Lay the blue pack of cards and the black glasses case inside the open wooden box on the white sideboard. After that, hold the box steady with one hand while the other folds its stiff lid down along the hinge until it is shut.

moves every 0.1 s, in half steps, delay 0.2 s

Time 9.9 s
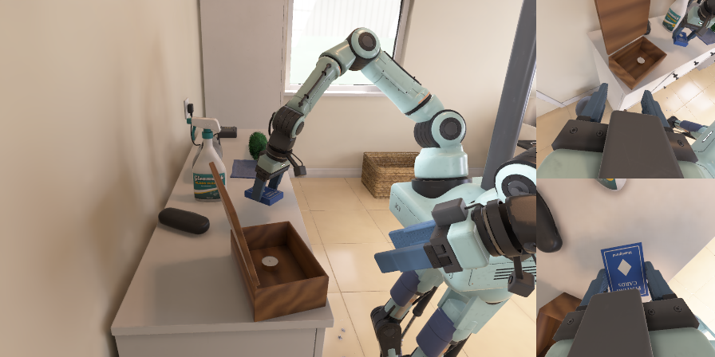C523 R499605466475595518557500582065e561508497 L546574357432557546557500582061e658555323

R515466375500456500500
R515468375500456500500
R515470375500456500500
R517476375500456500500e486516451
R516480373500456500500
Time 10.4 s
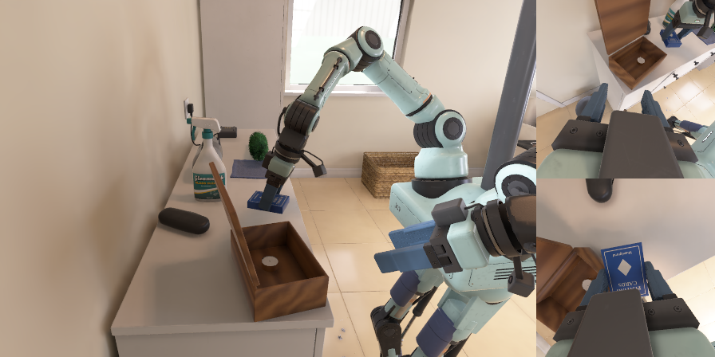C523 R502597438470595509527500596065e560508488 L546574357432557546557500582061e658555323

R517488375498456500500
R518494373498456500500
R517506375498456500500
R517514375500456502500
R514520393500462502500
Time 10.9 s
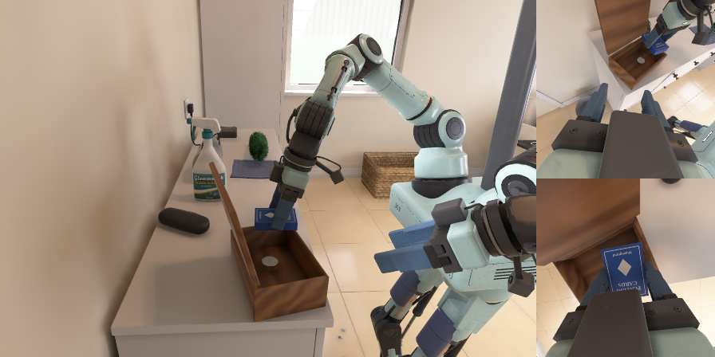C523 R506594410470595498494500600065e557512475 L546574357432557546557500582061e658555323

R513522413500470502500e488540449
R507516448500482500500
R504508476
hold
hold
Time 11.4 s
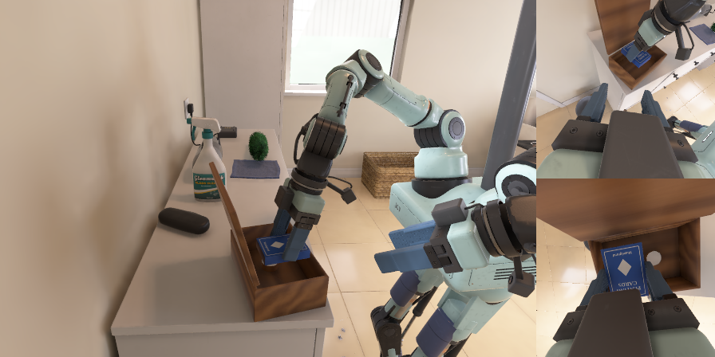C523 R508598391471595491470500596065e555521462 L546574357432557546557500582061e658555323

hold
R500522500
R500548500
R498574500
R496582497
R496578497
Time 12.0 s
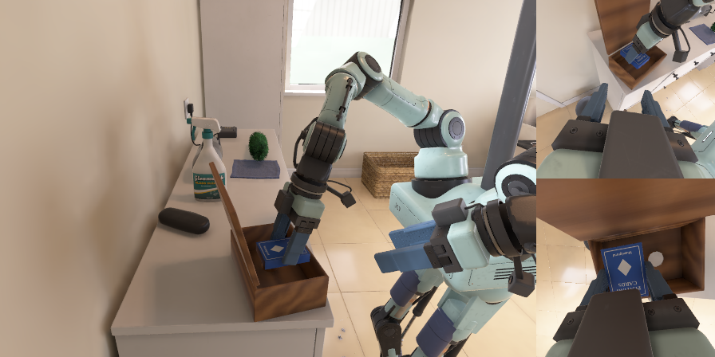C523 R508601391471595491470500595065e554522461 L546574357432557546557500582061e658555323

R498568500
R498550500
R498536500
R498522500
R500512500500500500510
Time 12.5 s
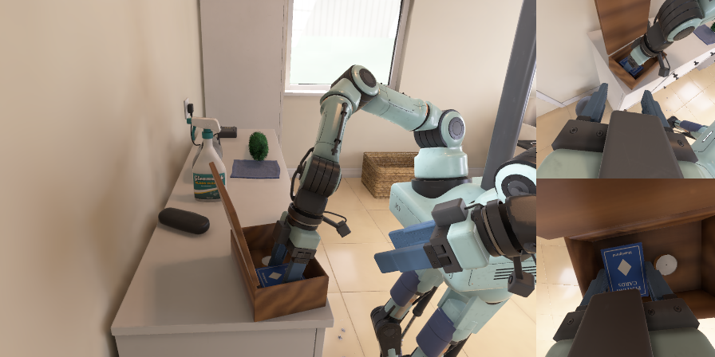C523 R508617390471595491470500595065e552530458 L546574357432557546557500582061e658555323

R500504500500500500507
hold
hold
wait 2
R502478500
R502450500
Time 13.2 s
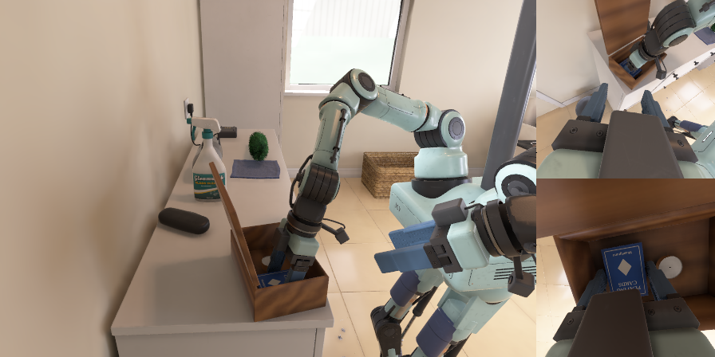C523 R508620390471595491470500595072e551531457 L546574357432557546557500582061e658555323

R504416501e510460522
R505400507
R505398529498504502500
R505408556497512504500
R505428588497518506500
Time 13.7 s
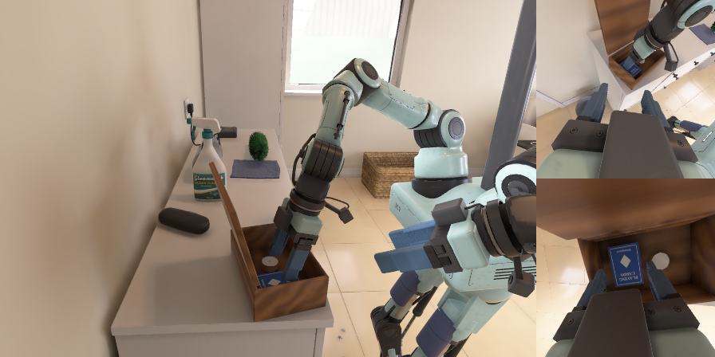C523 R508606391471595491470500595072e553525460 L546574357432557546557500582061e658555323

R504448608497522508500
R501460622497526508500
R501466624497526508500e540442588
R493470625497528508500e539452582
R481476623497530508504e536462573
